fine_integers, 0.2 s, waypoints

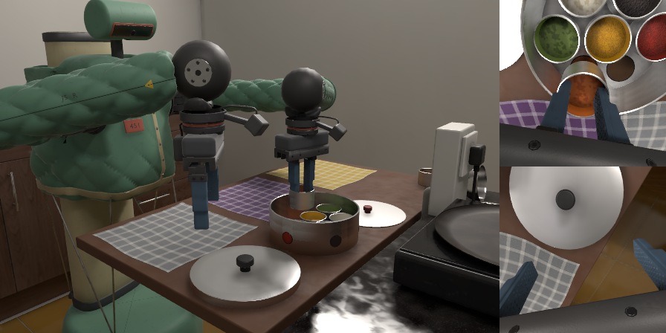R 789 -471 913, 0 0 -100, 50 -87 0, 110. L 814 -185 864, 0 0 -100, -37 -93 0, 27. Base. Camera 1189 -959 1146, -53 81 -26, 84 54 -2
78872,-47084,91300,-30311,-8126,40,11000,81374,-18521,86406,30835,-5994,-40,2729,0,0,0

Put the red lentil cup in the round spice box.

78888,-47083,91285,-30312,-8127,42,11000,81389,-18507,85830,30839,-5994,-46,3277,4,-4,-3
